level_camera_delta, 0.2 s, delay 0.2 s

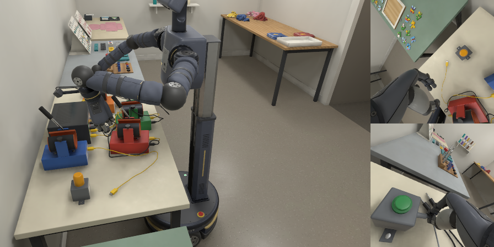R -598 876 1882, -9 100 2, 0 -2 100, 0, tips 13 41 125, 24 51 126, 8 50 126, -10 40 62, -21 39 55. L -300 578 937, 6 74 67, -33 -61 72, 29, tips 15 -25 124, 23 -68 126, 6 -69 125, -10 -40 66, -22 -39 59. Base. Camera 1711, 2 52 85, 100 -4 0

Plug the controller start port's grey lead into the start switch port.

R489498492498499502500t505526489i496486494m497488494r500500497l500500498 L497502499500500500501t499501500i500499500m500500500r500500500l501500499 B500500500
